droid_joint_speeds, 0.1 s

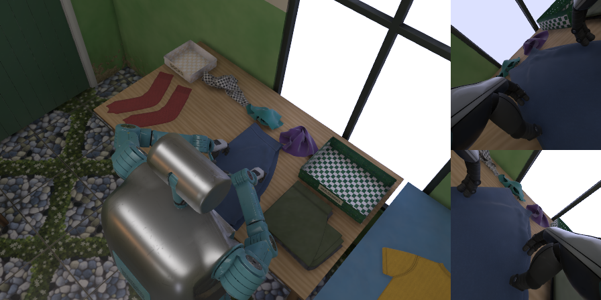R joints 40 -8 -62 68 -6 -72 61, 488 87 43, 3 0 -100, 100 7 3, 56, tips 15 11 124, 21 82 125, 4 82 126. L joints 31 52 -55 103 19 -55 58, 478 289 42, 2 0 -100, -100 -4 -2, 56, tips 15 -11 125, 22 -83 126, 4 -82 126. Torso joints 362. Base. Camera -239 -433 1538, 42 40 -82, 72 -69 3

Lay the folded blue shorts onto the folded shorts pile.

[0.06, 0.03, -0.20, -0.14, 0.09, 0.13, 0.19, 0.41, 0.000, 0.000, 0.000, 0.000, 0.000, 0.000, 0.000, 0.000, 0.000, -0.05, -0.09, -0.03, -0.15, -0.10, 0.10, 0.02, 0.41, 0.000, 0.000, 0.000, 0.000, 0.000, 0.000, 0.000, 0.000, 0.000, 0.001, 0.000, 0.000, 0.00]
